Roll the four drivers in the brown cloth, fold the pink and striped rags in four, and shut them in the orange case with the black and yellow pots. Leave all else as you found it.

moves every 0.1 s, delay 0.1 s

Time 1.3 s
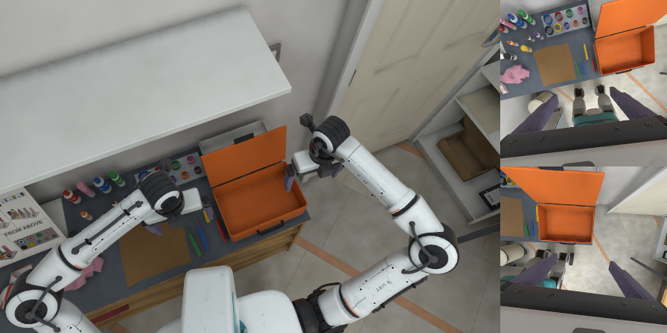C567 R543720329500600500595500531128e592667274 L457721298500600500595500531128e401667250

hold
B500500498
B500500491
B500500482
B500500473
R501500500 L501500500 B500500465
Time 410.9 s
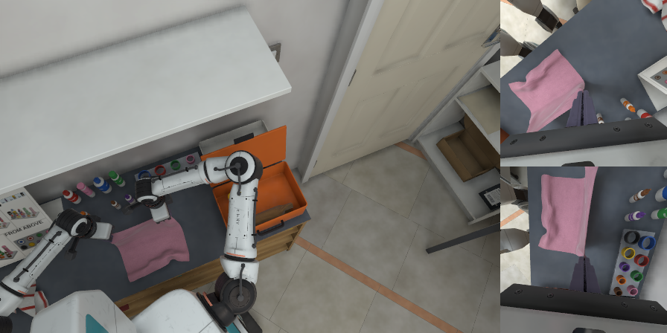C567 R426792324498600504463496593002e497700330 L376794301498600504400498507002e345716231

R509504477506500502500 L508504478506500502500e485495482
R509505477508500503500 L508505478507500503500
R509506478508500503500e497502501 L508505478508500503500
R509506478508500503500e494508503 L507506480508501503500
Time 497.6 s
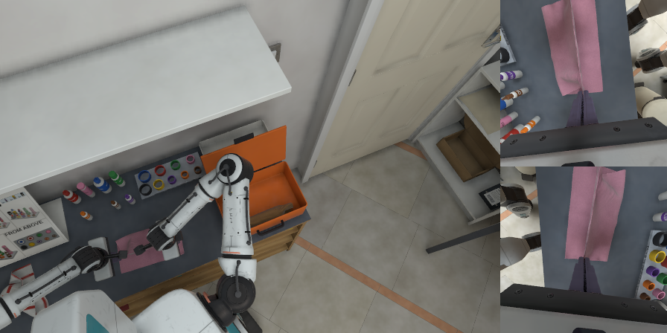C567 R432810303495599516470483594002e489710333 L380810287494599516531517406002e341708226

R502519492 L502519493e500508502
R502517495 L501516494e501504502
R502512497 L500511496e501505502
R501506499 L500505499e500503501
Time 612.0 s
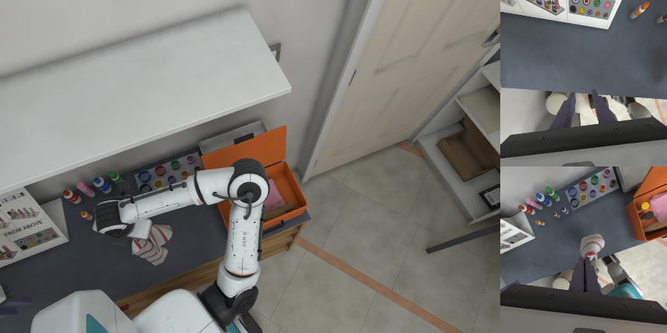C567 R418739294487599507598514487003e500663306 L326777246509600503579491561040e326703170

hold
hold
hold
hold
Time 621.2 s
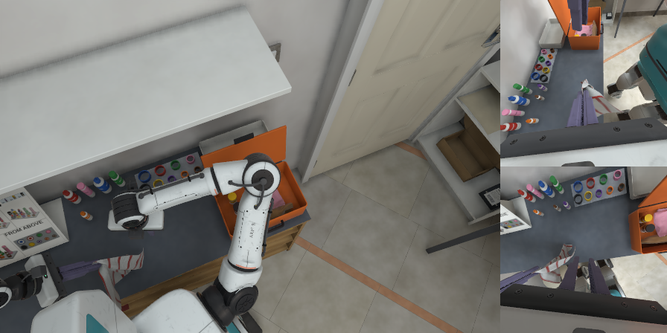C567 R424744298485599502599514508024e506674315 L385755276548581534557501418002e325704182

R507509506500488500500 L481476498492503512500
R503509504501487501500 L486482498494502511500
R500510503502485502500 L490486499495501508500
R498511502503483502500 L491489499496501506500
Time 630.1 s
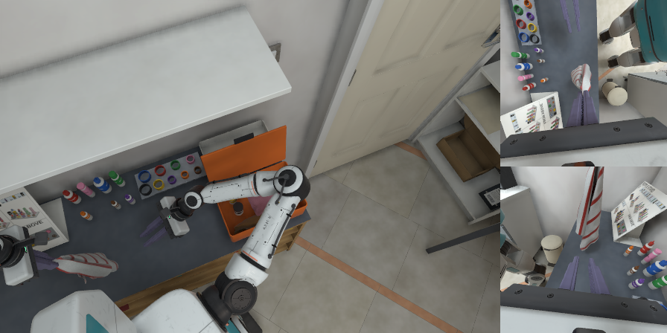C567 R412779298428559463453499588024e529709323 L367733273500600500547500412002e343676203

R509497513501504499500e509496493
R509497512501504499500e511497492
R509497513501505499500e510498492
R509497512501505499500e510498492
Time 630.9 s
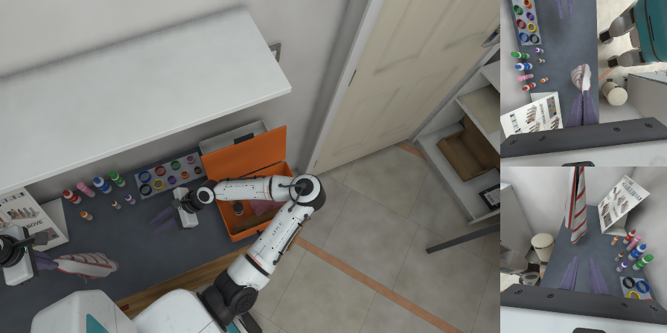C567 R419776309425561474466498594024e539708316 L367733273500600500547500412002e343677203

R506496507498505501500
R504495505498505502500
R503495503498505502500
R501494501498504502500e509511493
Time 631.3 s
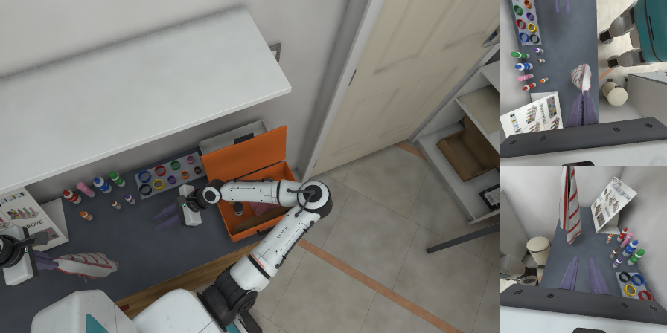C567 R421774312421558479473500596024e544711312 L367733273500600500547500412002e343677203

R499494499498503503500e508512494
R497494497497502503500e506514496
R496494496497501503500e503513498
R494494493497500503500e501514500
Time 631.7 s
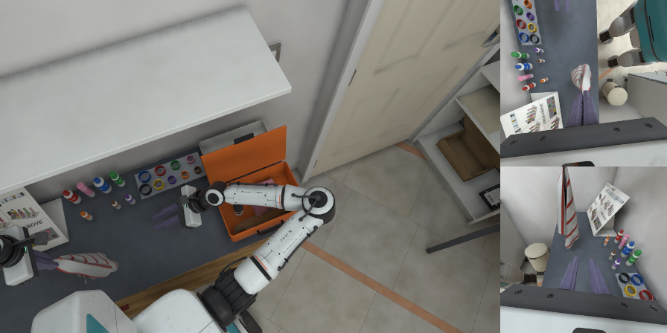C567 R421771311418554480478503597024e547716310 L367733273500600500547500412002e343677203

R493494491497500503500e501514501
R491494489497499503500e499516502
R490493487497498503500e497515504
R489493486497498503500e496513505
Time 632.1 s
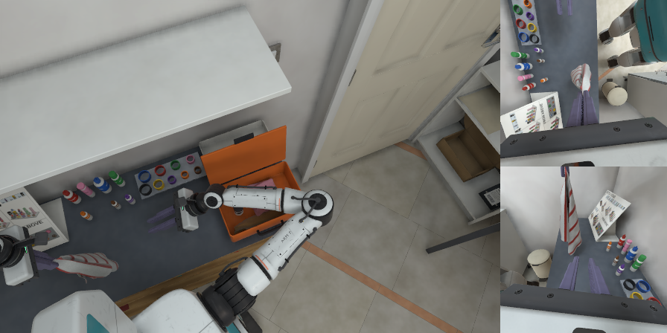C567 R417768307416549477476506597024e547722310 L367733273500600500547500412002e343677203

R489494485497497503500e493511507 L500501500
R489493483498496502500e492508508
R489493482499496501500e491508508
R489494482499495501500e489506510
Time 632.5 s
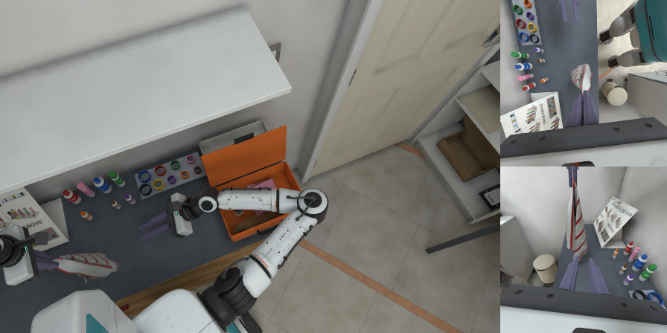C567 R413765300416545471471509595024e545727312 L367733273500600500547500412002e343677203

R490496482499495501500e487503510
R491496483501495500500e487501510
R493497482501494499500e488500510
R494497483501494499500e489500509
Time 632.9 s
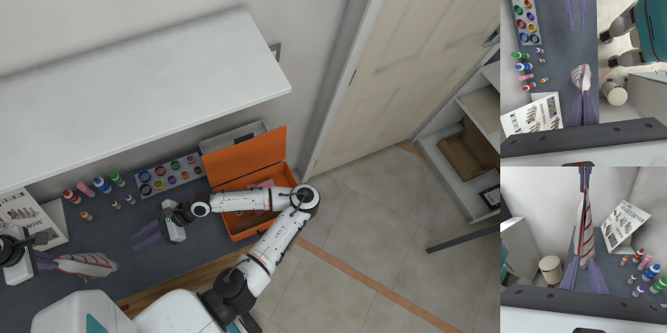C567 R409764292418545464464508593024e540729317 L367733273500600500547500412002e343676203

R494498484501495499500e488499509
R495499484502495498500e488494510
R497500486503495498500e489494508
R498501488503496498500e490493507
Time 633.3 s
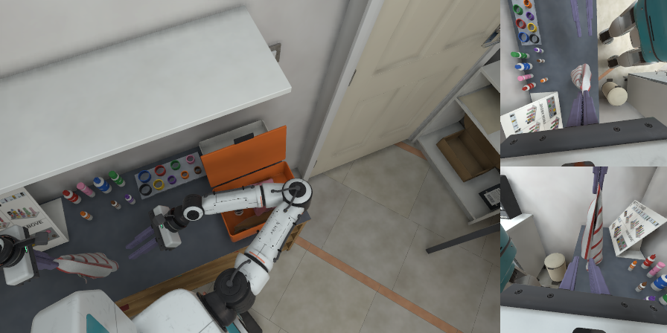C567 R406763285422548459457507590024e534728321 L367733273500600500547500412002e343677203

R499503490503496498500e490490507
R499502491503496497500e490491507
R500502492503497497500e492490506
R501503493503497497500e493491505
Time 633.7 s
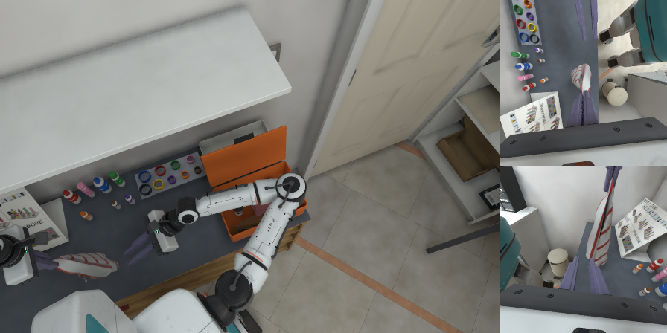C567 R406764280427552457452505588024e530724323 L367733273500600500547500412002e343677203

R501503495503498498500e494491504
R501504497503498498500e494491503 Le500498500
R502504497503498498500e495491502
R502503498503499497500e494492502
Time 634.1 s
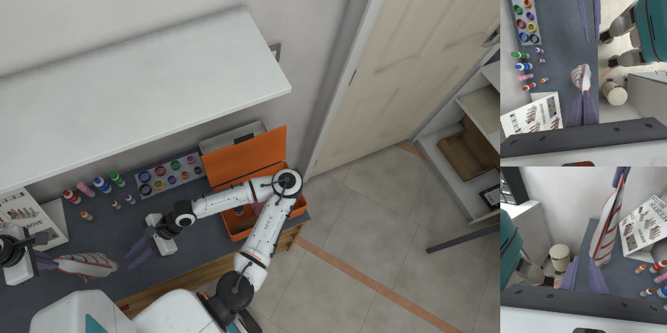C567 R407765278430557457449502586024e527720325 L367733273500600500547500412002e343676203

R502502499503499498500
R501502499502499498500e498494502
R501502500502499499500e498493501
hold
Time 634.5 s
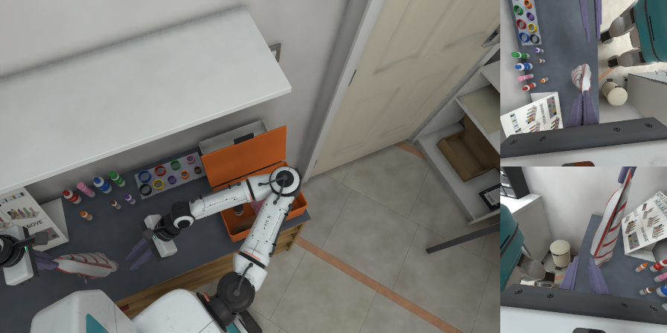C567 R407766278432561458448501585024e525717326 L367733273500600500547500412002e343676203

R501501500501500499500
hold
hold
hold
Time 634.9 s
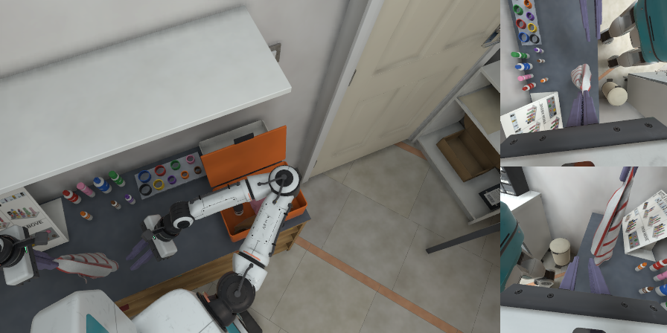C567 R408767278433562459448500585024e525716326 L367733273500600500547500412002e343676203

R499500501 L501500500500496500500
R499501502 L501500500500491500500
R498502503499500501500 L502500499500487500500
R498503504 L503500499500484500500
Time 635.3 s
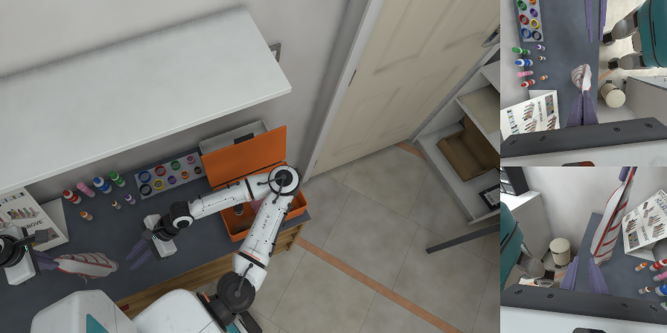C567 R407767278433562459448500585024e524716326 L367733273500600500554500416002e343676203

R498503504499500501500 L503500499500482500500
R498503504 L503500499500481500500
R497503504500500501500 L503500499500481500500
R497502504500500502503 L503500500500482500500e505494498
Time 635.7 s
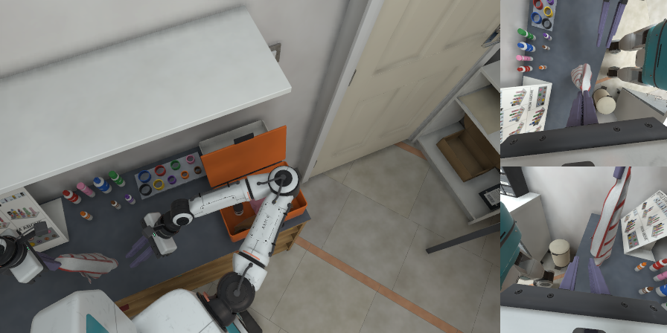C567 R406768280432560458448500585024e524717326 L369733272500600500575500434002e344675202

R497503503 L503500500500482500500
R498503503499500501500 L503500499500481499500
R497503503 L503500499500482500500
R497502504499500501500 L503500499500482500500
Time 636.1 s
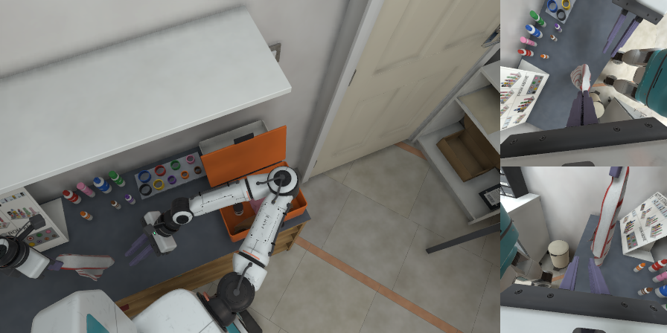C567 R405770281431558457448500585027e524719326 L370733272500600500590500457002e346672201

R497503504 L504500499500482500500e506492497
R497503503500500501500 L504500499500482500500
R497503502500500501500 L503499499500481500500
R497503503499500501500 L503500499500481500500
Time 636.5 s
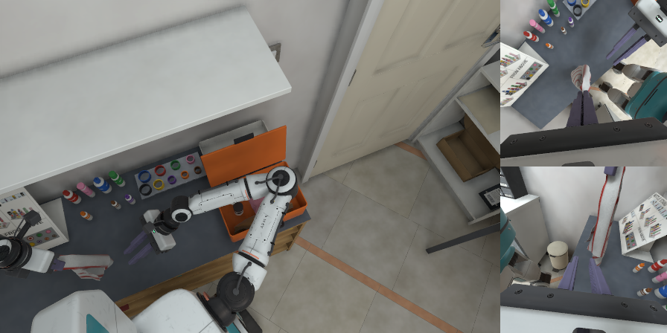C567 R404771283430557457447500585027e523720327 L372733272500600500599500484002e348670201

R497503504499500501500 L503500499500482500500
R497503503 L504500499500482500500
R497502502500500501500 L504500499500482500500e507493497
R497503503 L504500499500482500500e507492497
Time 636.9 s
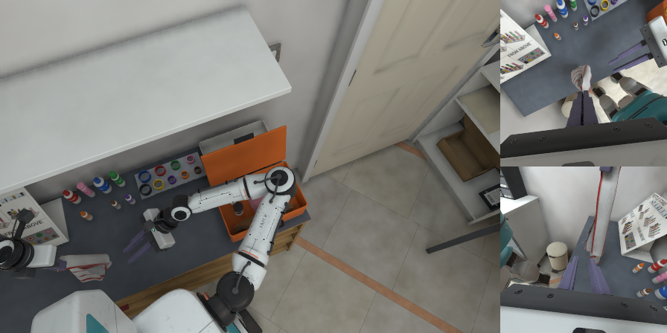C567 R402772284430556456447500585027e523721327 L373733271500600499599500512002e350668200

R497503503499500501500 L504499499500482500500e506493497
R497503503499500502500 L503500500500481500500e506494498
R497503502 L504500499500481500500
R497503502 L504500499500482500500
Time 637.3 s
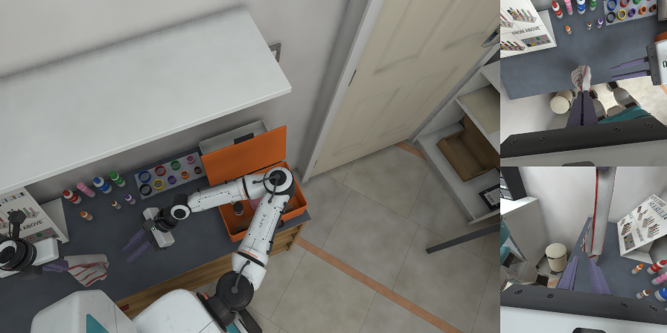C567 R401774285428554456447500585027e522722327 L375733271500600499592500539002e353665199

R496503502499500501500 L504500499500482500500
R496503502 L504500499500482500500
R496503502 L504500499500482500500e499500499
R496503502500501501500 L504500499500482500500e499501500
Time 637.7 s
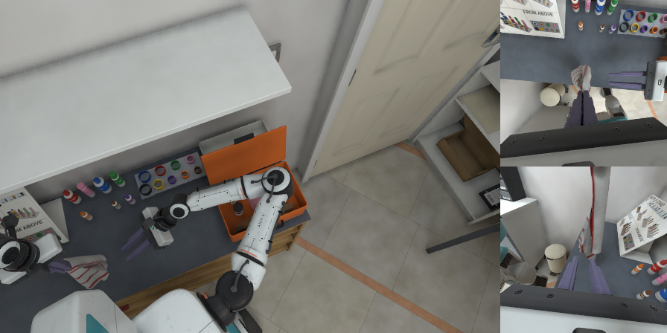C567 R399775286428553455447500585027e521723328 L376733270500600500578500562002e355663199

R496504502499501501500 L504500499500482500500
R496504502499500501500 L505500499500482500500e502498499
R496503502 L505500499500481500500e498501500
R495503502500500501500 L504500499500481500500
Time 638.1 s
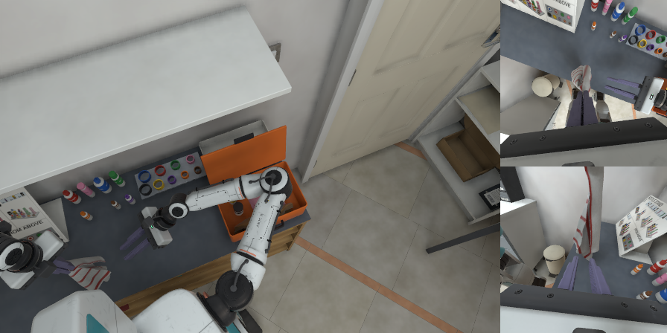C567 R397776287427551455448500585027e519725328 L378733270500600500558500581002e355662199

R495503501499500502500 L504500499500482500500
R496503501 L505500499500482500500e502498499
R496503502 L505500499501482500500e498501500
R495503502500500501500 L505500499500482500500e499501500
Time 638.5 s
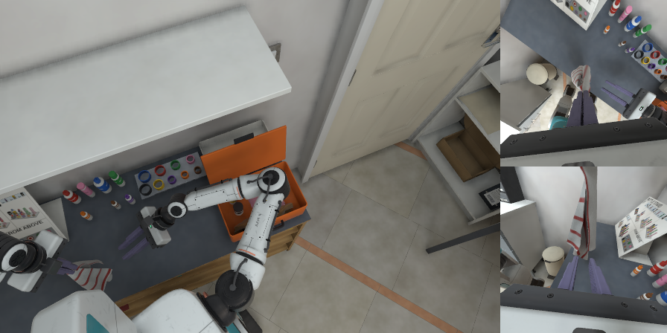C567 R395778287426549454447500585027e518727329 L380733270500600500533500594002e356662199

R495504501 L505500499500481499500e500501501
R496504501499500501500 L505499499500481500500e499501501
R495503501 L505500499500482500500
R495503501500500501500 L505500499500483500500
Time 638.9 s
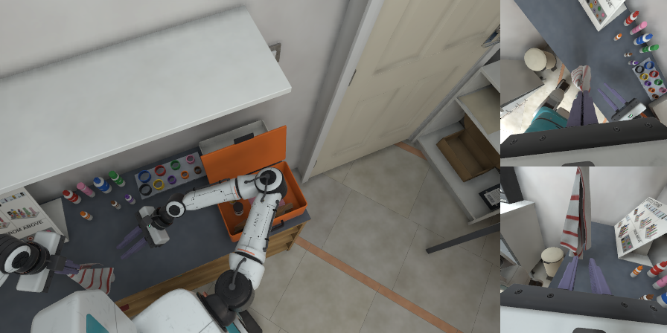C567 R393779288425548454447500585027e516728329 L382733269500600500506500600002e356662199

R496503500 L504500499500486500500
R498502500499500501500 L503500499500490500500e500500500
L501500500500495500500
hold
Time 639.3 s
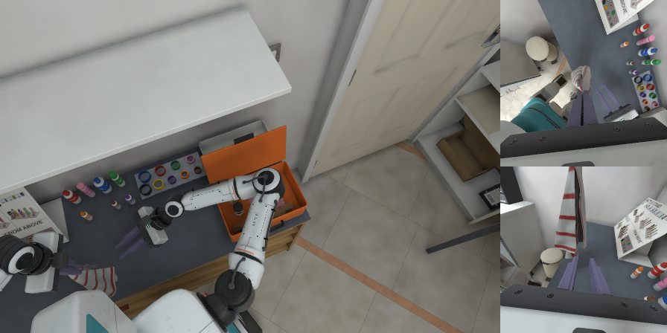C567 R392780288425547453447500585027e515730330 L384733269500600500487500599002e357661199

hold
hold
hold
hold
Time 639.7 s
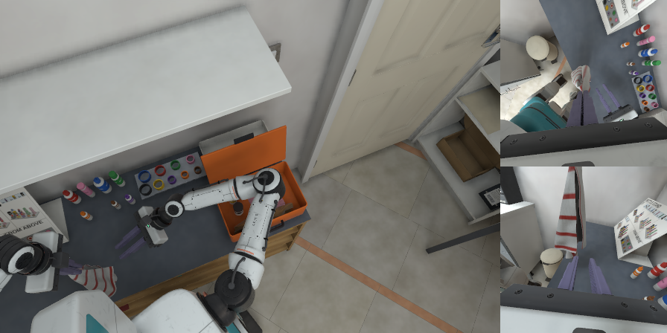C567 R392780288425547453447500585027e515730329 L384733269500600500487500599002e357661199

hold
hold
hold
hold
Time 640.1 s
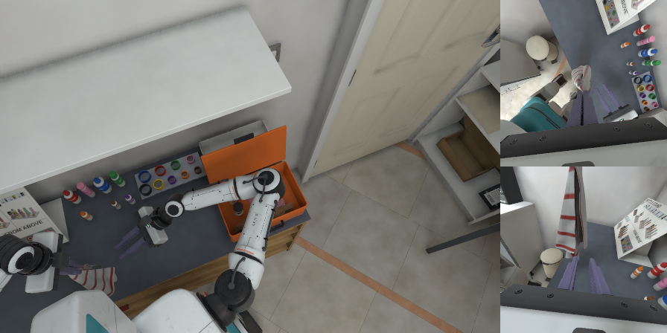C567 R392780288425547453447500585027e515730329 L384733269500600500487500599002e357661199

hold
hold
hold
hold
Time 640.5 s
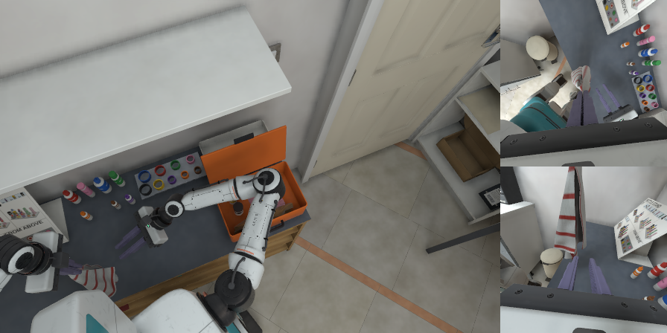C567 R392780288425547453447500585027e515730329 L384733269500600500487500599002e357661199

hold
hold
hold
hold
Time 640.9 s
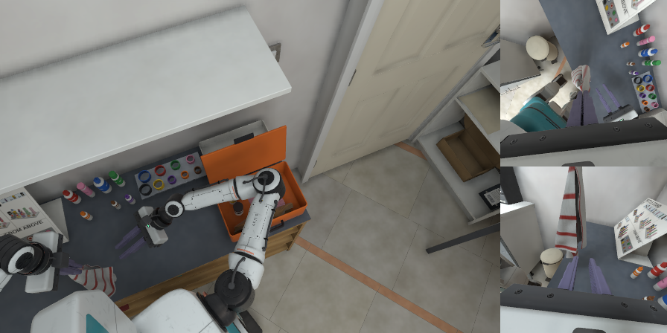C567 R392780288425547453447500585027e515730329 L384733269500600500487500599002e357661199

hold
hold
hold
hold
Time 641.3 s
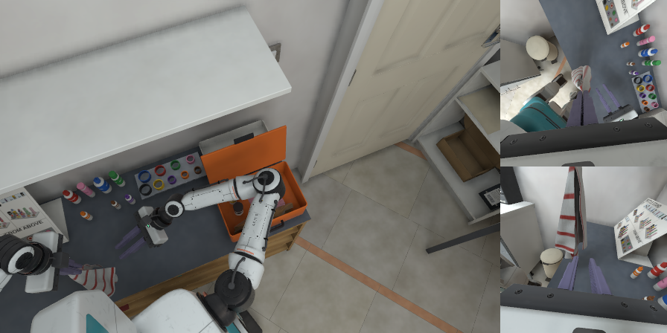C567 R392780288425547453447500585027e515730329 L384733269500600500487500599002e357661199

hold
hold
hold
hold
hold
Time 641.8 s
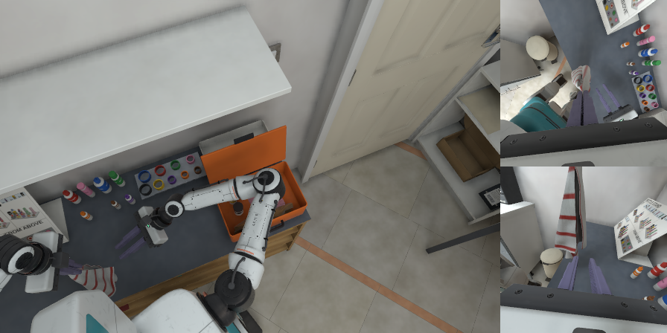C567 R392780288425547453447500585027e515730329 L384733269500600500487500599002e357661199

hold
R496500497500501500500
R492499493500501501497
R488498490500501501500e487493505
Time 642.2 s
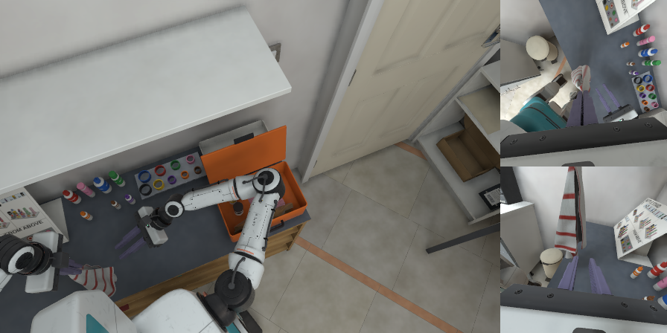C567 R391780288425547454448500585027e514730330 L384733269500600500487500599002e357661199

R486498489499502501500e482493505
R485499488499502501500e481494505
R485500489499501502500e481493505
R485500490e478493504
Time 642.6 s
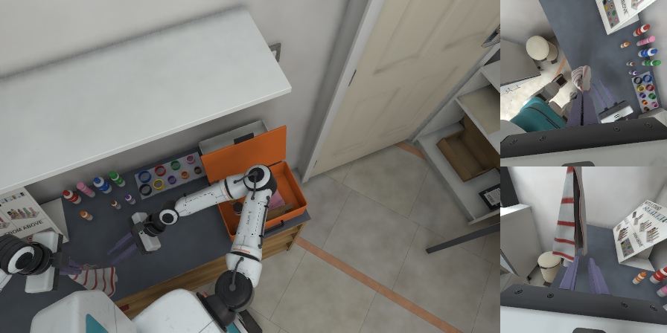C567 R386780283423545455450500586024e507727332 L384733269500600500487500599002e357661199

R485502491500501501500e479492504
R485505491e478495503
R485506491e476495502
R484508492e475498501
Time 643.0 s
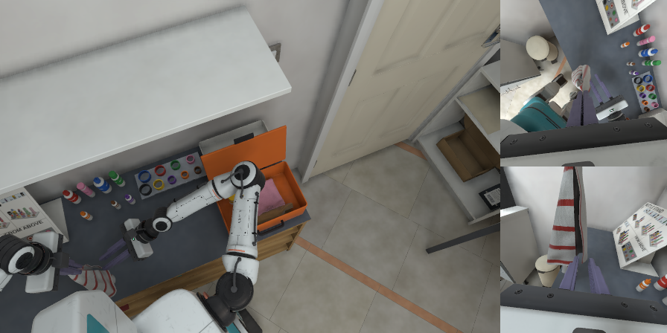C567 R379781278422543455450500587024e498725333 L384733269500600500487500599002e357662199

R485511493500500501500e479501501
R489510495
R493506497
R496503499
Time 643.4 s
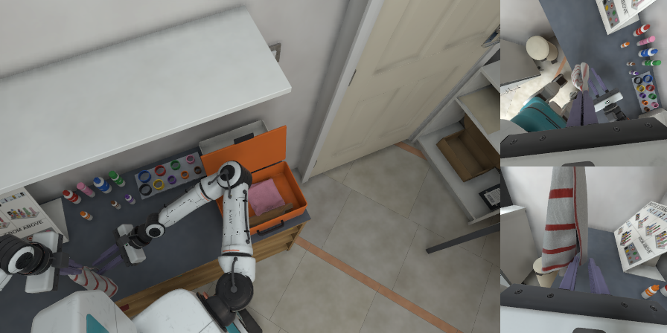C567 R373785275421542455450500587024e489725333 L384733269500600500487500599002e357662199

hold
hold
hold
hold
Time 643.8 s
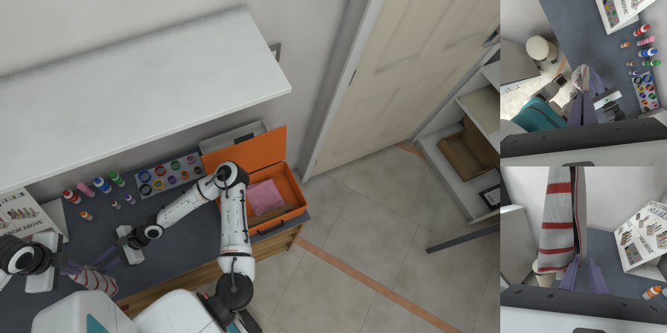C567 R372785275421542455451500587024e487725333 L384733269500600500487500599002e357662199

hold
hold
hold
hold
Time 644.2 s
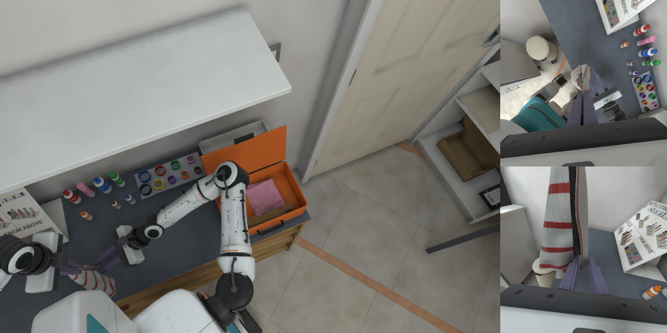C567 R372785275421542455451499587024e487725333 L384733269500600500487500599002e357662199

hold
hold
R500500500499500500500
hold
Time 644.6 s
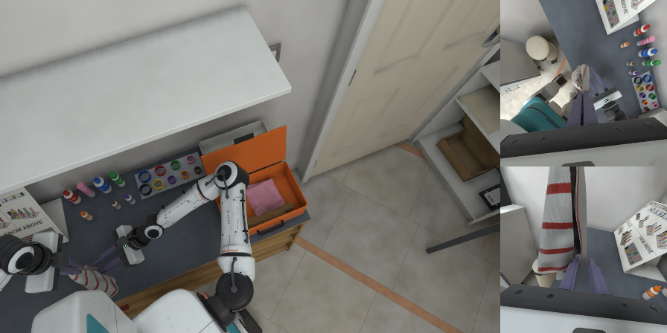C567 R372785275421542455450499587024e487725333 L384733269500600500487500599002e357662199

hold
hold
hold
hold
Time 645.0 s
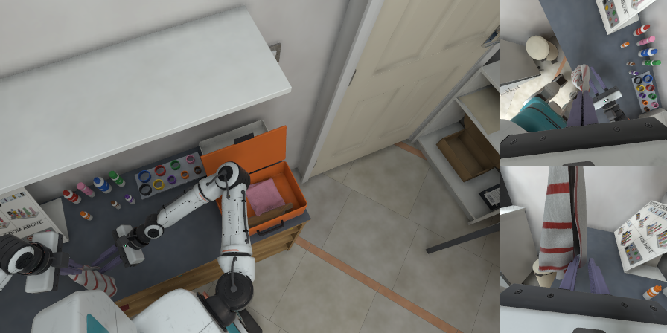C567 R372785275421542455450500587024e488726333 L384733269500600500487500599002e357662199

hold
R498501498
R496502498500500500494
R497501499
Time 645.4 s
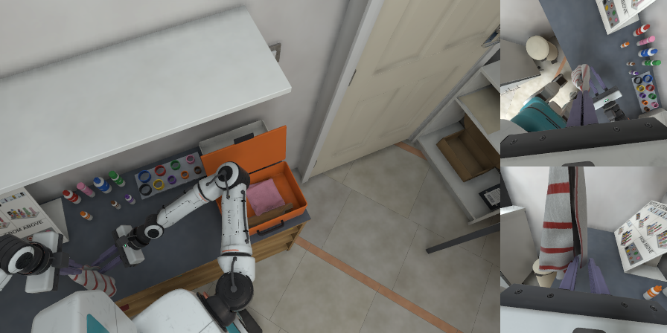C567 R372786274421542455450500587024e487726333 L384733269500600500487500599002e357662199

hold
R500500500
hold
R500500500500500500494
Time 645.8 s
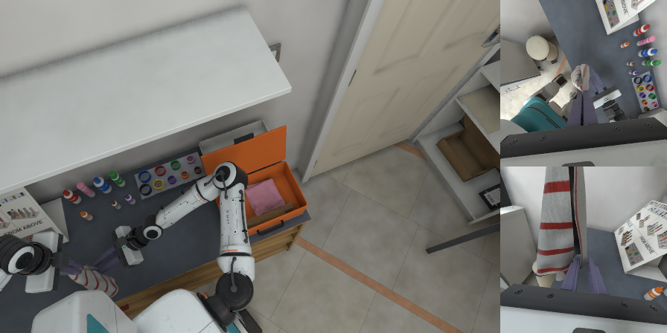C567 R371786274421542455451500587018e486726333 L384733269500600500487500599002e357662199

hold
R500500500
R500500500500500500496
hold
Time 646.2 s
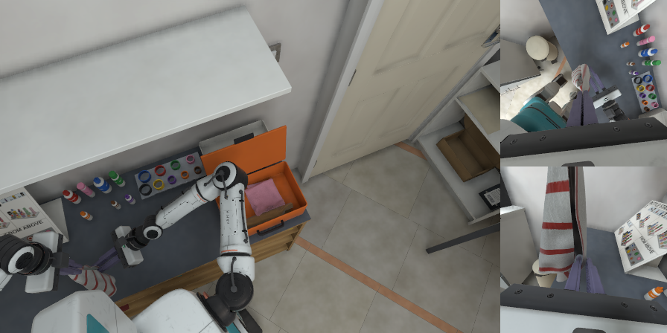C567 R371786274421542455451500587012e486726333 L384733269500600500487500599002e357662199

R500500500500500500497
hold
hold
hold
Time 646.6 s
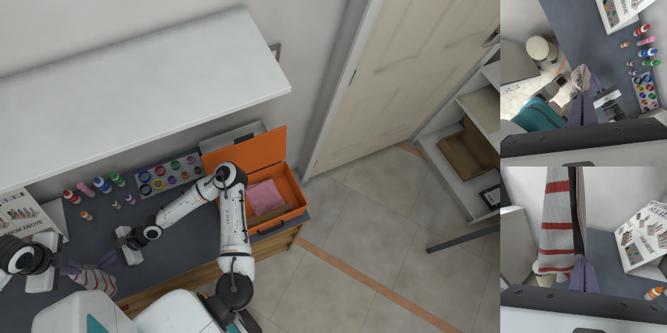C567 R371786274421542455451500587002e486726333 L384733269500600500487500599002e357662199

hold
R500500500500500500504
hold
hold
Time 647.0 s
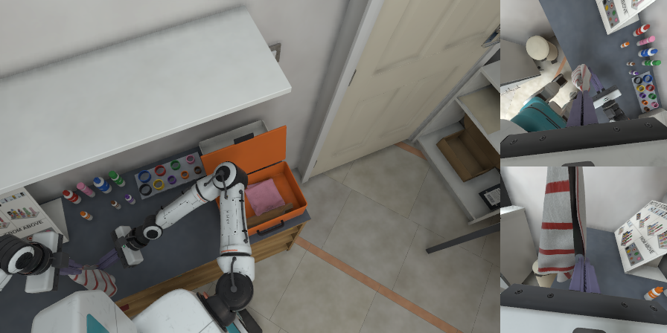C567 R371786274421542455451500587002e486726333 L384733269500600500487500599002e357662199

hold
hold
R506498504501500498500 L499500500501499499500
R513496508503500496500 L497500501501499497500
R520493512504501494500 L496500501501499495500
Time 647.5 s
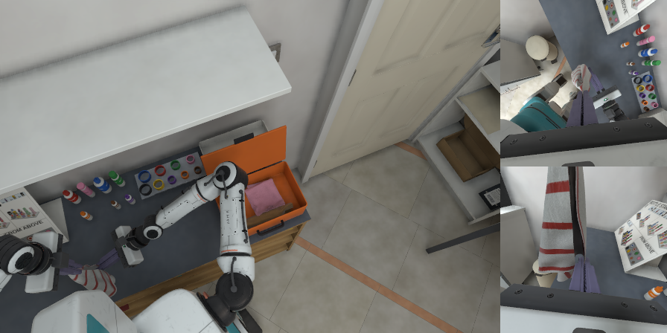C567 R372786275422543455451500587002e487724333 L384733269501600500486500599002e356662199

R524492515504501492500 L496501502501498494500
R525491515504501491500e517465496 L496502502502498494500
R525490514504501491500e516466494 L496502502502498495500
R525490513505500491500e518469493 L496502502501498494500
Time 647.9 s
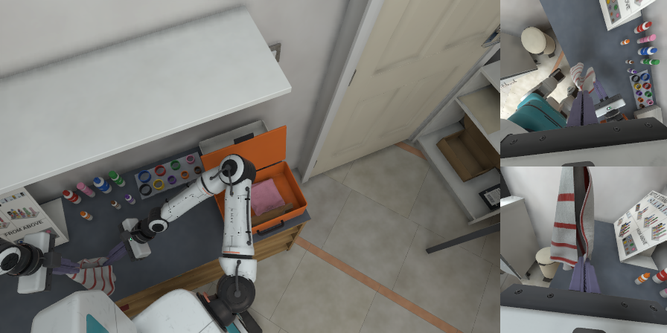C567 R381782281426554460452500588002e493710332 L382733270509600503484499599002e352665197

R524489512504500491500e518473492 L497502502501498494500
R523489511504501491500e519479492 L498503503502498494500
R523489509505501491500e519485492 L498503502502499494500
R522489509505501491500e519490493 L499502502502499494500
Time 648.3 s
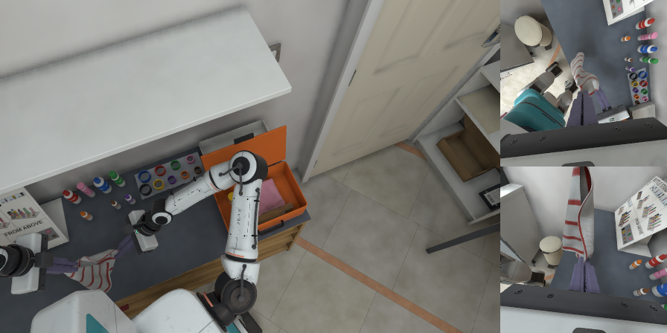C567 R392777286433565464453500588002e501698329 L381734271517598505481498598002e348667195

R520488508504500491500e517493494 L500502503501498494500
R520487507504501490500e512493494 L500503503501498494500
R520487506505502489500e509491494 L500504504502499494500
R520487505505502488500e506492495 L501504503502499494500
